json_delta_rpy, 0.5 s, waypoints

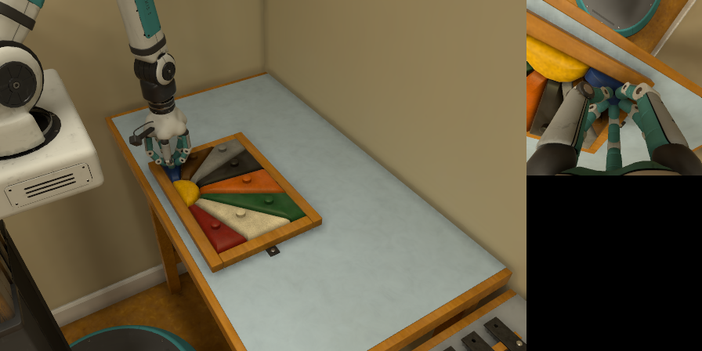R 354 167 48, 0 0 -100, 42 91 0, 14, tips 0 -17 146, 16 -5 145, 8 12 145, -8 11 145, -14 -5 146. Base. Camera 113 -744 763, 37 67 -65, 87 -49 -2

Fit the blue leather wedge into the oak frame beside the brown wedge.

{"arm": {"position": {"x": 0.5, "y": -0.1, "z": 0.0}, "grip": 0.10, "thumb": {"thumb_x": 0.0, "thumb_y": -1.1, "thumb_z": 0.0}, "index": {"index_x": 0.8, "index_y": 0.3, "index_z": 0.2}, "middle": {"middle_x": 0.1, "middle_y": 1.0, "middle_z": 0.1}, "ring": {"ring_x": -0.1, "ring_y": 0.7, "ring_z": 0.6}, "little": {"little_x": -0.7, "little_y": -0.1, "little_z": 0.6}}, "base": {"forward": 0.1, "left": -0.2, "turn_left": 0.0}}
